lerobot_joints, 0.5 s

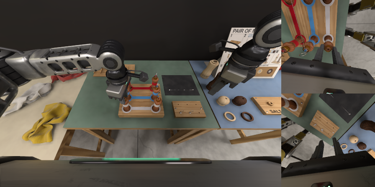R joints 91 75 -86 126 93 -94 2, 341 -290 196, 0 0 -100, 77 -64 0, 30. L joints 76 31 -83 121 80 -96 -16, 334 73 138, 0 0 -100, -97 25 0, 28. Torso joints 478. Base. Head 0 55. Camera 112 0 490, 57 0 -82, 0 -100 0
{"right_j1.pos": 91.4, "right_j2.pos": 74.6, "right_j3.pos": -86.4, "right_j4.pos": 126.3, "right_j5.pos": 93.4, "right_j6.pos": -93.8, "right_j7.pos": 1.7, "right_grip.pos": 27, "left_j1.pos": 76.3, "left_j2.pos": 31.4, "left_j3.pos": -83.1, "left_j4.pos": 121.2, "left_j5.pos": 79.9, "left_j6.pos": -95.6, "left_j7.pos": -15.6, "left_grip.pos": 25, "t1.pos": 477.8, "forward.pos": 0.0, "left.pos": 0.0, "turn_left.pos": 0.0, "pan.pos": 0.0, "tilt.pos": 54.9}

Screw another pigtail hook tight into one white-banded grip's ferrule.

{"right_j1.pos": 91.4, "right_j2.pos": 74.6, "right_j3.pos": -86.4, "right_j4.pos": 126.3, "right_j5.pos": 93.4, "right_j6.pos": -93.8, "right_j7.pos": 1.7, "right_grip.pos": 27, "left_j1.pos": 79.2, "left_j2.pos": 31.1, "left_j3.pos": -80.1, "left_j4.pos": 121.9, "left_j5.pos": 84.4, "left_j6.pos": -98.3, "left_j7.pos": -14.6, "left_grip.pos": 26, "t1.pos": 477.7, "forward.pos": 0.0, "left.pos": 0.0, "turn_left.pos": 0.0, "pan.pos": 0.0, "tilt.pos": 54.9}
